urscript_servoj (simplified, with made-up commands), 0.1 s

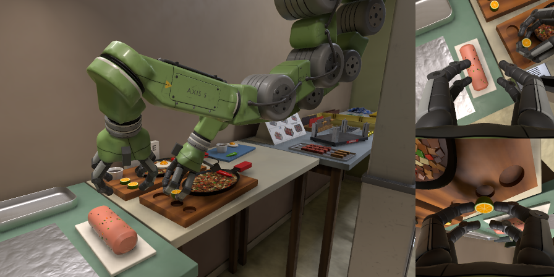R joints -70 25 24 39 153 69 88, 331 402 54, 28 42 -87, -83 56 0, 27, tips 18 -22 131, 18 21 131, -18 15 130, -18 -16 129. L joints 78 -16 71 50 85 -140 50, 285 553 149, 45 -21 -86, -43 -90 0, 49, tips 18 33 147, 18 -33 147, -18 -33 147, -18 33 146. Torso joints 830. Base. Camera -191 801 365, 67 -70 -23, -72 -69 1
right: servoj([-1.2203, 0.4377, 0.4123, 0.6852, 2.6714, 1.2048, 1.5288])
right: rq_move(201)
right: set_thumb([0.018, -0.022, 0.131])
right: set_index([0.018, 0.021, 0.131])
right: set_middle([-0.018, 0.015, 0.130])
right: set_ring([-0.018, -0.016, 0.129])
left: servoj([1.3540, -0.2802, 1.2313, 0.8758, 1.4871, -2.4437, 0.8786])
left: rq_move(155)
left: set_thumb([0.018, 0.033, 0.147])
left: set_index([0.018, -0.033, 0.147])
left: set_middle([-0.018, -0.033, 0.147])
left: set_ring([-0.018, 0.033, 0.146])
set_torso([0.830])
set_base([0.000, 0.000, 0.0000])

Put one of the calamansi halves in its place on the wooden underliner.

right: servoj([-1.2206, 0.4375, 0.4096, 0.6847, 2.6722, 1.2008, 1.5314])
right: rq_move(231)
right: set_thumb([0.018, -0.019, 0.130])
right: set_index([0.018, 0.018, 0.130])
right: set_middle([-0.018, 0.016, 0.130])
right: set_ring([-0.018, -0.017, 0.129])
left: servoj([1.3538, -0.2816, 1.2323, 0.8767, 1.4873, -2.4440, 0.8792])
left: set_thumb([0.018, 0.032, 0.147])
left: set_middle([-0.018, -0.033, 0.146])
left: set_ring([-0.018, 0.033, 0.147])
set_base([0.000, 0.000, -0.0002])
